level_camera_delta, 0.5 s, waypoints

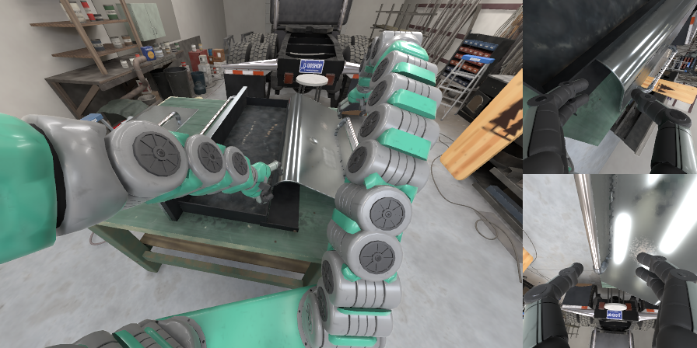R 421 370 783, 12 91 40, -99 8 12, 76, tips 0 -47 145, 12 46 147, -12 46 147. L 37 397 363, 47 71 52, 49 -70 52, 61, tips 0 39 145, 12 -38 146, -12 -38 146. Camera 1495, 0 70 71, 100 0 0

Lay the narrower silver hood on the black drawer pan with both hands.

R523568552504501499501t500500500i500500500m500500500 L533539525506495493501t500501500i500500500m500500500
